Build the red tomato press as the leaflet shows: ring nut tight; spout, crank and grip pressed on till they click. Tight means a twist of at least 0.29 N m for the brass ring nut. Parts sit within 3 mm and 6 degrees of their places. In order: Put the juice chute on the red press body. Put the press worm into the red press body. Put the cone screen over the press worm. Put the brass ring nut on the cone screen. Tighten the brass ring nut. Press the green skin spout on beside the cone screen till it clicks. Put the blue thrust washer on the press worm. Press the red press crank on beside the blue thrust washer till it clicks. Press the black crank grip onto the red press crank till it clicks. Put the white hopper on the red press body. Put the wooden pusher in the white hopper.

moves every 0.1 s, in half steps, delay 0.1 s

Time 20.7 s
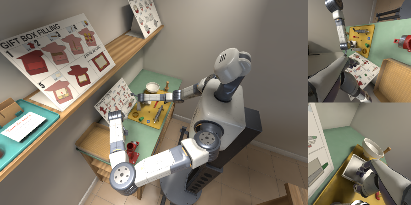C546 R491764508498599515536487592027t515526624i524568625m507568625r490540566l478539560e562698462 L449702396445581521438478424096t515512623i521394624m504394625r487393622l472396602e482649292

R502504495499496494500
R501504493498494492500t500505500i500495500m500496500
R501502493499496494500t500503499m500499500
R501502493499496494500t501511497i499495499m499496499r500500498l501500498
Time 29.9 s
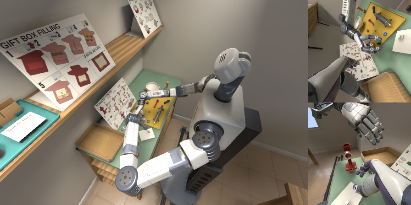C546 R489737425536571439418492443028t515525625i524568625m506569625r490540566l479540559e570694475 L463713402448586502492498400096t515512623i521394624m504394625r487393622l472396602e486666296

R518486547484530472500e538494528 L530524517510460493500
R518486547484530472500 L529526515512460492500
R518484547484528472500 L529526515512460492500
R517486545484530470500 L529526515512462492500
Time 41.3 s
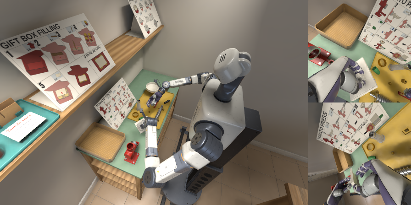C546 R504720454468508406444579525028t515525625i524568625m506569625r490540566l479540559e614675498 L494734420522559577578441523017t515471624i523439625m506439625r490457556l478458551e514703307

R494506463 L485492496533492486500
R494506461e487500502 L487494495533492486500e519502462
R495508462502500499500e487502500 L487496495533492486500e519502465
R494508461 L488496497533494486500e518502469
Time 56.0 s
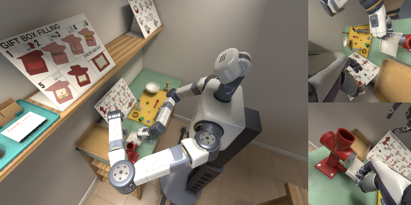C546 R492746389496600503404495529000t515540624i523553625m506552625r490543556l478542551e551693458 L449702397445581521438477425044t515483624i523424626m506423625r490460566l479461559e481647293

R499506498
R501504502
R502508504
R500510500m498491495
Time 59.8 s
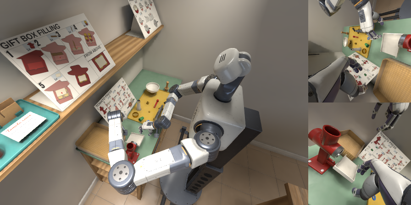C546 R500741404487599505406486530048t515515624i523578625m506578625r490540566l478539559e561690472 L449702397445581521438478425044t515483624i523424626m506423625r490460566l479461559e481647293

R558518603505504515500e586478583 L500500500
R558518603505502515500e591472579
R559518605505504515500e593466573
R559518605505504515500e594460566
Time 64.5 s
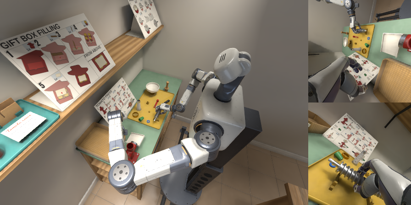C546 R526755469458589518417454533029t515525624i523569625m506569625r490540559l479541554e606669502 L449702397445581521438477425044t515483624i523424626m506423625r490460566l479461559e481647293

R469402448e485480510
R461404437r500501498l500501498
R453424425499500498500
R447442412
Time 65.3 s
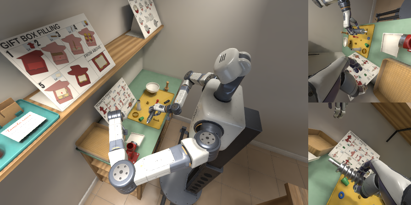C546 R508733439459589517417455533029t515525624i523569625m506569625r490543556l478542551e584679494 L449702397445581521438477425044t515483624i523424626m506423625r490460566l479461559e481647293

R437506395500498500500e412560422
R439516396e417554415
R445530402e428548415
R449536411499500498500e440542416
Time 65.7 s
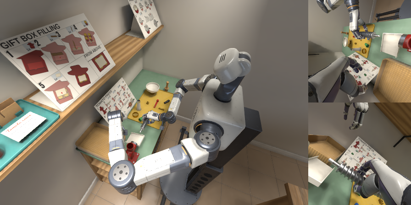C546 R496736419459589517417455533029t515525624i523569625m506569625r490543556l478542551e568690479 L449702397445581521438477425044t515483624i523424626m506423625r490460566l479461559e481647293

R458530422e453534425
R468516433e464524438
R476504441e470516446
R480500448e472512451
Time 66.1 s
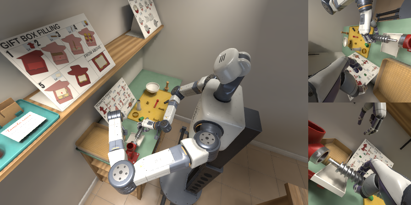C546 R489741405460590517416456533029t515525624i523569625m506569625r490543556l478542551e560695466 L449702397445581521438477425044t515483624i523424626m506423625r490460566l479461559e481647293

R485500459
R490498469
R494498483
hold
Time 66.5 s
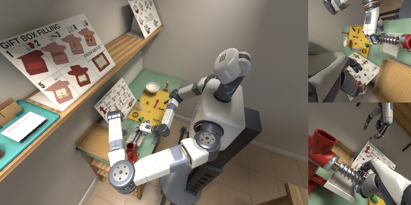C546 R486741399459590517416456533029t515525624i523569625m506569625r490543556l478542551e557697460 L449703397445581521438477425044t515483624i523424626m506423625r490460566l479461559e481647293

hold
Rt501527491
hold
R501500497
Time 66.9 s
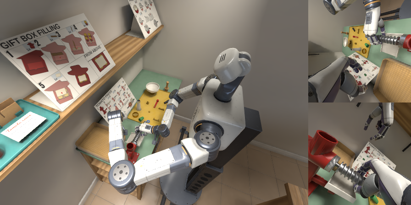C546 R486741399459590517416456533029t514525624i523569625m506569625r490543556l478542551e557697460 L449702397445581521438477425044t515483624i523424626m506423625r490460566l479461559e481647293

R501500493502498499500
R502502490
R499500489
R498500487
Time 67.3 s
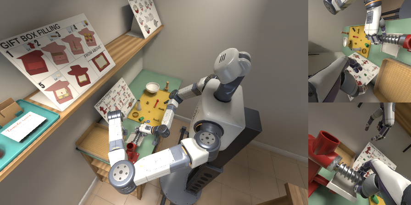C546 R486741397460590517416456532029t514525624i523569625m506569625r490543556l478542551e557697458 L449703397445581521438477425044t515483624i523424626m506423625r490460566l479461559e481647293

R496498487
R496498487
R495498489
R496498487
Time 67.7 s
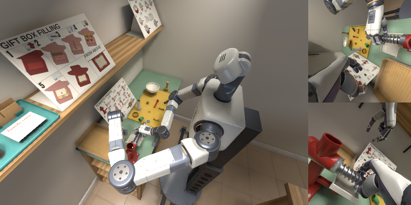C546 R485741396460590517416456532029t512525624i523569625m506570625r490543556l478542551e556697456 L449702397445581521438477425044t515483624i523424626m506423625r490460566l479461559e481647293

R496498482
R496498478
R502500499t507526492
R504500500
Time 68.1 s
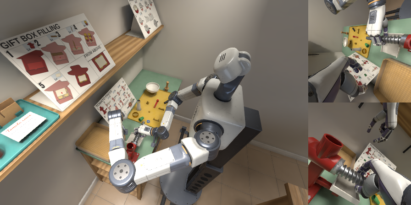C546 R484741395460590518416456532029t511525624i523569625m505570625r490543556l478542551e556698455 L449703397445581521438477425044t515483624i523424626m506423625r490460566l479461559e481647293

hold
hold
hold
hold
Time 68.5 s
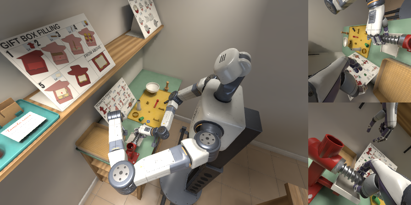C546 R485741395460590517416456532029t515524624i523569625m506569625r490543556l478542551e556698456 L449702396445581521438477425044t515483624i523424626m506423625r490460566l479461559e481647293

R504498509
R509498514
R509498518
R509500518t502527491
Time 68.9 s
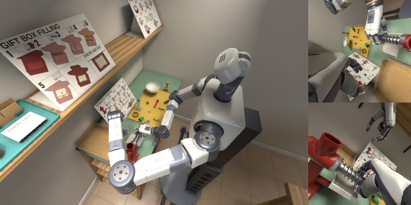C546 R486741397460590517416456532029t515524624i523569625m506569625r490543556l478542551e558698458 L449703397445581521438477425044t515483624i523424626m506423625r490460566l479461559e481647293

hold
hold
R500498500
hold
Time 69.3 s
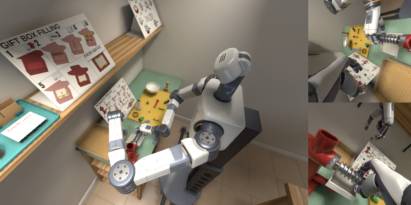C546 R487741399460590517416456532029t515525624i523569625m506569625r490543556l478542551e559697460 L449703397445581521438477425044t515483624i523424626m506423625r490460566l479461559e481647293

hold
R499498498
R497498495502498499500
R495496489
R494496487
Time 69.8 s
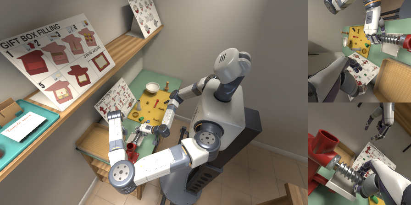C546 R486741398460590517416456531029t515525624i523569625m506569625r490543556l478542551e558697459 L449702397445581521438477425044t515483624i523424626m506423625r490460566l479461559e481647293

R496498487
R497500488
R497500488e490498489
R496498487
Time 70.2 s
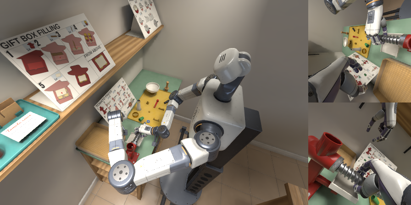C546 R485741396460590517415456531029t515525624i523569625m506569625r490543556l478542551e557698457 L449703397445581521438477425044t515483624i523424626m506423625r490460566l479461559e481647293

R496498487
R496498487t501527491
R497498488
R496498487
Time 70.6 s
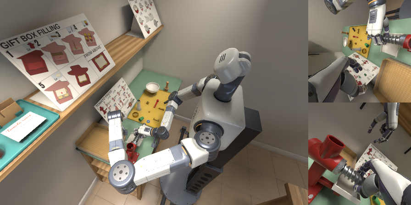C546 R484741393460590517416456531029t515525624i523569625m506569625r490543556l478542551e555698454 L449703397445581521438477425044t515483624i523424626m506423625r490460566l479461559e481647293

R496500487
R496500487
R497498488
R497498488
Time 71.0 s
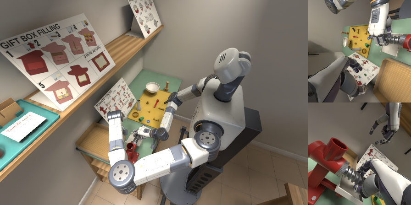C546 R483741391460590517416456531029t514525624i523569625m506569625r490543556l478542551e555698452 L449703397445581521438477425044t515483624i523424626m506423625r490460566l479461559e481647293

R497498488
R496500487
R496498487
R496498487
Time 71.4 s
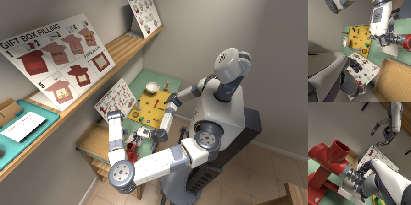C546 R483741389460590517416456531029t514525624i523569625m506569625r490543556l478542551e554699450 L449703397445581521438477425044t515483624i523424626m506423625r490460566l479461559e481647293

R496498487
R497500488
R497500488
R497500488e490496489
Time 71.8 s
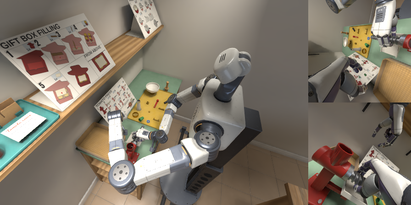C546 R482741386460590517416456531029t514525624i523569625m506569625r490543556l478542551e553699447 L449703397445581521438477425044t515483624i523424626m506423625r490460566l479461559e481647293

R496498487
R496498487
R496500487
R497500488
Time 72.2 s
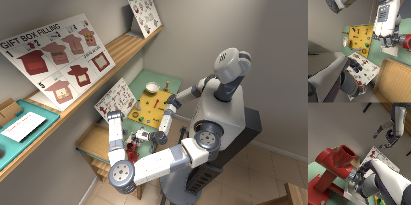C546 R481741384460590517416456531029t514525624i523569625m506569625r490543556l478542551e552698445 L449703397445581521438477425044t515483624i523424626m506423625r490460566l479461559e481647293

R496500487
R496500487
R497500490
hold
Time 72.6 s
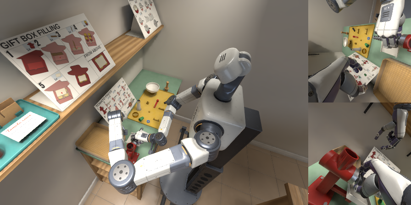C546 R480741382460590517416456531029t514525624i523569625m506569625r490543556l478542551e551699443 L449703397445581521438477425044t515483624i523424626m506423625r490460566l479461559e481647293

R499500498
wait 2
Rt501519495i500489497m500490497
Rt500506499i500497499m500497499
Rt500499500i500501500m500501500
Rt500497500i499503500m500503500
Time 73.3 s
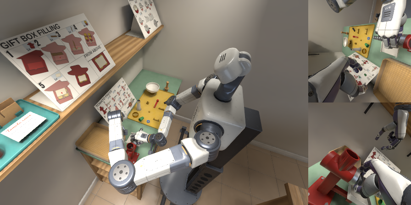C546 R480741381460590517416456531031t514524624i523570625m506570625r490543556l478542551e551699443 L449702397445581521438477425044t515483624i523424626m506423625r490460566l479461559e481647293

Rt500494500i500505500m500505500
Ri500506500m500506500r500499502l500500503
Ri501503500m500503500r500498506l501498505
Rt501499500r500498504l501497505
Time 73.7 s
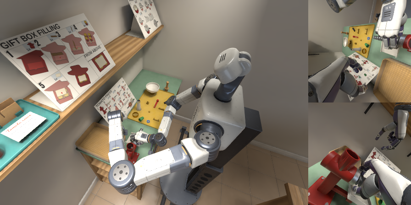C546 R480741381460590517415456531042t514518624i523576625m506575625r490543557l478542552e551699443 L449702397445581521438477425044t515483624i523424626m506423625r490460566l479461559e481647293

R502500504r500498506l501498504
R505500515r500499505l500500503
R511502528l500500502
R514502538l500500502
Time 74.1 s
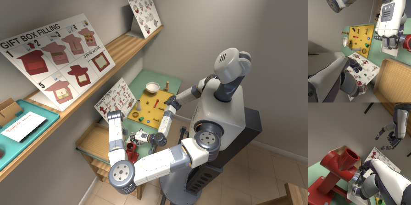C546 R480741383460590517415456531043t515518624i524576625m506576625r490540564l478540558e552699445 L449702397445581521438477425044t515483624i523424626m506423625r490460566l479461559e481647293

R514500533r500500501e509496533
R509500523
Rr500500501
hold
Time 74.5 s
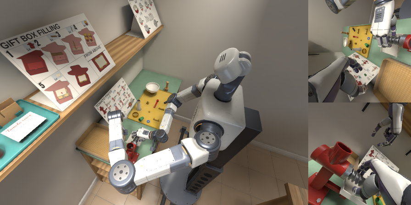C546 R483741388460590517416456531043t515518624i524576625m506576625r490540566l478539559e553698450 L449702397445581521438477425044t515483624i523424626m506423625r490460566l479461559e481647293

R499500498
Rt500501500m501499500
Rt500505500i500496500m501495500
Rm500495500
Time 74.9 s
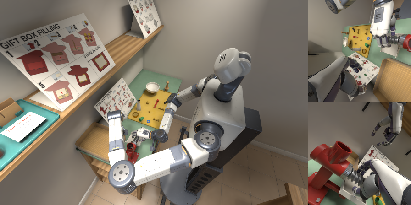C546 R483741388460590517415456531042t515518624i524576625m506575625r490540566l478539559e553698450 L449702397445581521438477425044t515483624i523424626m506423625r490460566l479461559e481647293

Ri500496500m500495500
Rt500504500i500496500m500495500
Ri500496500m500495500
Rt500504500i500496500m500495500
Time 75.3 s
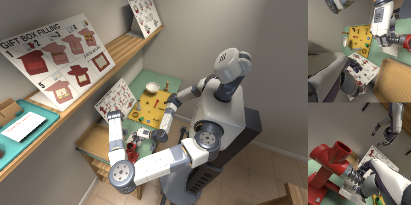C546 R483741388460590517416456531031t515523624i524570625m507569625r490540566l478539559e553698450 L449702397445581521438477425044t515483624i523424626m506423625r490460566l479461559e481647293

Rt500504499i500498500m500498499
Rt501515496i499493498m500493497r500500497l501500498
Rt502525492i498488497m499489495
Rt502527491i498487496m499487495l501501497
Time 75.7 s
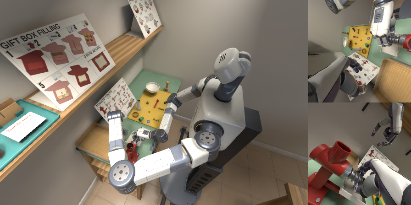C546 R483741388460590517415456531027t515526624i524569625m507567625r490540564l479539558e553698450 L449703397445581521438477425044t515483624i523424626m506423625r490460566l479461559e481647293

R497498495t502527491i498486496m499486495r500500497
R495498485i499486496l501500498
R491498477r500500497l500500498
R491500476r500500497l500500498
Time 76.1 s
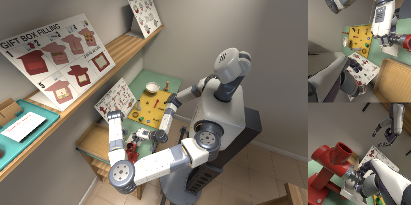C546 R482741386460590517415456531026t515526624i524568625m506567625r490540561l479540555e553698447 L449702397445581521438477425044t515483624i523424626m506423625r490460566l479461559e481647293

R491500477
R493500481r500501497l500501498
R496500487
R496500487
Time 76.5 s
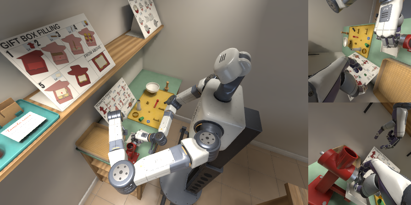C546 R480741382460590517416456531026t515526624i524568625m506567625r490541558l478541553e552699444 L449702397445581521438477425044t515483624i523424626m506423625r490460566l479461559e481647293

R497500490r500501498l500501498
R497500495
hold
Rt504526491r500502499
hold
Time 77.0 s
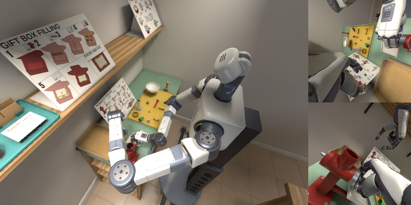C546 R480741382460590518416456531026t514526624i524568625m506567625r490543556l478542551e551699443 L449702397445581521438477425044t515483624i523424626m506423625r490460566l479461559e481647293

R499500498500500500500
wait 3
Rt503521494i499489497m500489496
Rt501508498i499496499m500496499
Rt500499500i500501500m500501500
Rt500497500i500503500m500503500
Rt500496500i500505500m500505500
Rt501486500i500515500m500515500r500499502l500499501
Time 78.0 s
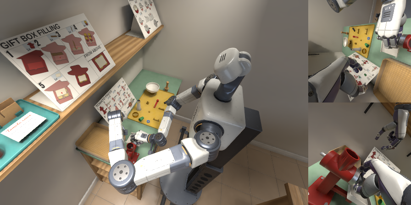C546 R480741381460590518416456531033t514523624i524571625m506570625r490543556l478542551e551699443 L449703397445581521438477425044t515483624i523424626m506423625r490460566l479461559e481647293

Ri500513500m500513500r500498506l501498505
Rt501491500i500507500m500509500r500498505l500498504
Rr500497504l501498506
Rr500499505
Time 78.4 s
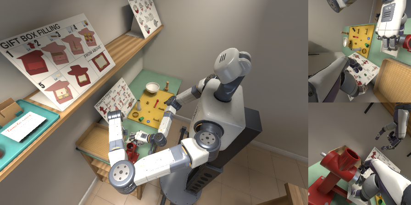C546 R480741381460590518416456531056t515511624i524583625m506582625r490541561l478539556e551699443 L449702397445581521438477425044t515483624i523424626m506423625r490460566l479461559e481647293

R501498502l501500504
R510486506l500500502
R520470510r500500502
R535456519503500501500
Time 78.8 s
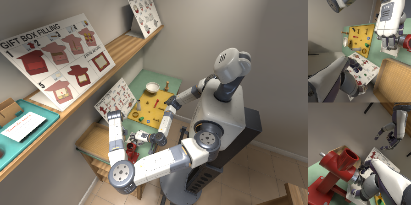C546 R481739382460590517416456531056t515511624i524582625m506582625r490540565l478539559e552699444 L449703397445581521438477425044t515483624i523424626m506423625r490460566l479461559e481647293

R550450525504500498500
R573462532513500494500e513498536
R591478537522498490500e528508531
R578494560529498486500e539510539
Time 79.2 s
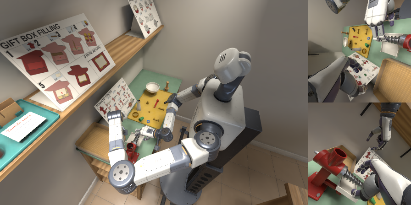C546 R494731388462590524414457527056t515511624i524582625m506582625r490540566l478539559e555699451 L449703397445581521438477425044t515483624i523424626m506423625r490460566l479461559e481647293

R548500588532500483500
R517502609531500481500
R496502617529500482500
R488502619527498483500e511458579
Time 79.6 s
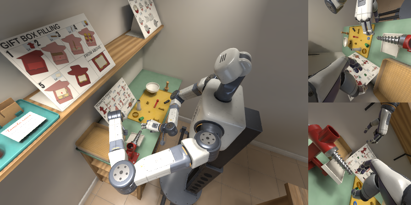C546 R501731407472587541409462519056t515511624i524582625m506582625r490540566l478539559e561697463 L449702397445581521438477425044t515483624i523424626m506423625r490460566l479461559e481647293

R485502618527498483500e510452577
R486502620527498483500e513450574
R487502617527500483500e517454567
R486500620527498483500e519452564
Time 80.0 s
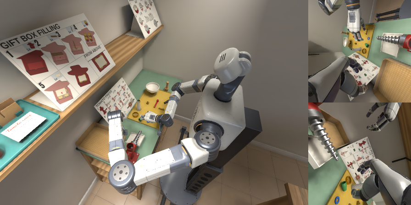C546 R498731431481581556405470512056t515511624i524582625m506582625r490540566l478539559e563688477 L449702397445581521438477425044t515483624i523424626m506423625r490460566l479461559e481647293

R485502618527498483500e519452558
R482504620529498482500e518452551
R478510617528498480500e514456542
R465518608526498481500e502464528
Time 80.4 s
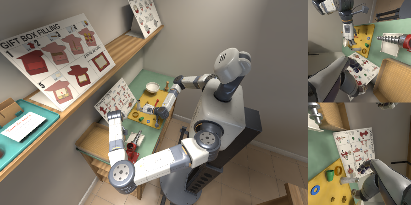C546 R495731454490571570402481506056t515511624i524582625m506582625r490540566l478539559e567679487 L449702397445581521438477425044t515483624i523424626m506423625r490460566l479461559e481647293

R449528602526498481500
R432540590527498478500
R425546580525498479500
R434542560521498483500
